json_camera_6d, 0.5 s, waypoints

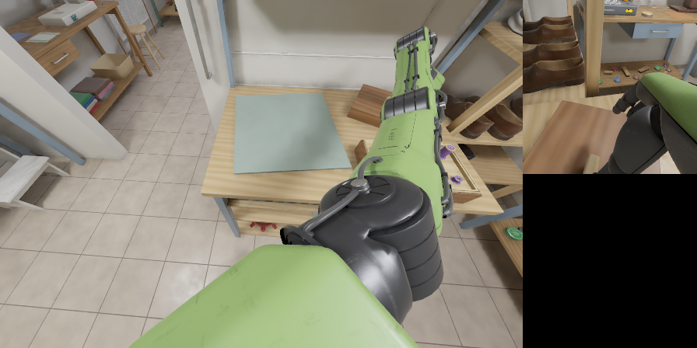R 580 -299 653, 27 16 95, 81 49 -32, 66, tips 15 -8 124, 15 102 125, 6 43 74, -10 40 66. Base. Camera 1381, 0 -53 -85
{"arm": {"position": [0.580, -0.299, 0.653], "rotation": [0.517, -0.856, -0.002, 0.811, 0.491, -0.318], "gripper": 0.066, "thumb": [0.015, -0.008, 0.124], "index": [0.015, 0.102, 0.125], "middle": [0.006, 0.043, 0.074], "ring": [-0.010, 0.040, 0.066]}, "base": [0.000, 0.000, 0.000]}

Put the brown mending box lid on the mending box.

{"arm": {"position": [0.583, -0.298, 0.652], "rotation": [0.518, -0.856, -0.001, 0.811, 0.491, -0.317], "gripper": 0.066, "thumb": [0.015, -0.008, 0.124], "index": [0.015, 0.102, 0.125], "middle": [0.006, 0.043, 0.074], "ring": [-0.010, 0.040, 0.066]}, "base": [0.000, 0.000, 0.044]}
